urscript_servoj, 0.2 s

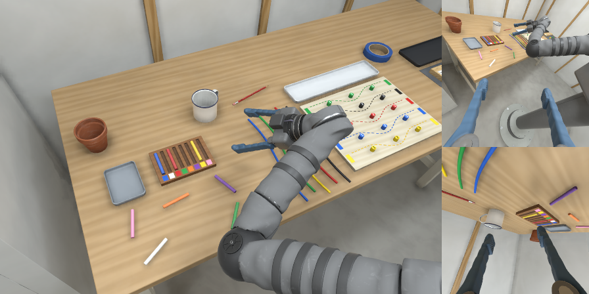R joints 58 -9 81 117 123 137 24, 522 -537 137, 81 0 -58, -21 93 -30, 100. L joints 35 46 -18 122 -104 100 -51, 419 120 258, -3 -84 -54, -97 -11 22, 124. Camera 301 -14 795, 30 -53 -80, -85 -52 3
servoj([1.0099, -0.1643, 1.4192, 2.0360, 2.1484, 2.3958, 0.4157]) # right
rq_move(49) # right
servoj([0.6089, 0.8088, -0.3088, 2.1264, -1.8120, 1.7384, -0.8905]) # left
rq_move(0) # left

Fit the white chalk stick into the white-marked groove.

servoj([0.8448, -0.2131, 1.2189, 2.0869, 2.1862, 2.4510, 0.0991]) # right
